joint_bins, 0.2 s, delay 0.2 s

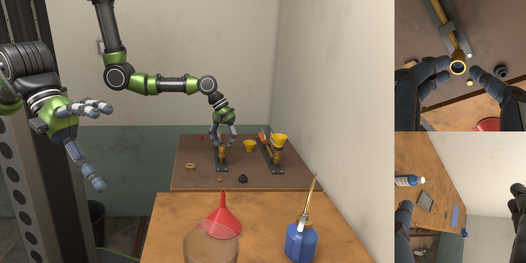R joints 19 -19 135 2 -81 -3, 486 -339 383, 93 -27 -24, 23 -7 97, 126, tips 0 -75 146, 12 74 147, -12 74 147. L joints 16 -1 91 19 -55 149, 496 327 114, 0 0 -100, 99 -15 0, 25, tips 0 21 145, 12 -21 147, -12 -21 147. Torso joints 829. Base. Camera 793 -662 582, -35 86 -38, 93 38 -1

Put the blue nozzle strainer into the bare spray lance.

128 128 128 128 128 128 255 128 128 128 128 128 128 128 128 128 112 131 116 130 136 125 49 128 128 128 128 128 128 128 128 128 128 128 128 128
